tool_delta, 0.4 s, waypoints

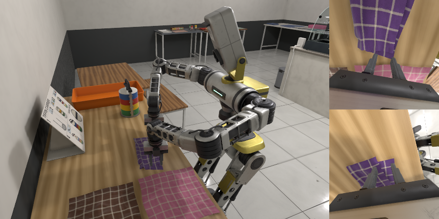R -65 715 1025, -1 100 0, 99 1 12, 38. L -44 720 781, 0 100 0, 99 0 11, 38. Base. Camera 760, 0 48 88, 100 0 0

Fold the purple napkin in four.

R500514516499500500500 L498507511500500500500 B500500500
